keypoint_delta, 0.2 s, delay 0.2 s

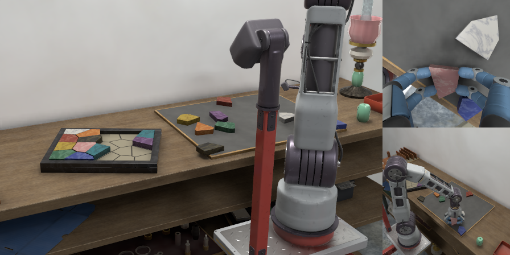R 366 603 1484, 0 100 1, 34 -1 94, 45, tips 19 -32 132, 18 28 130, -18 25 130, -18 -25 130. Camera 620, 0 38 93, 100 -1 0

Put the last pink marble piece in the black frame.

R489470497509500513489501488t500513495i500482493m500484493r500517493
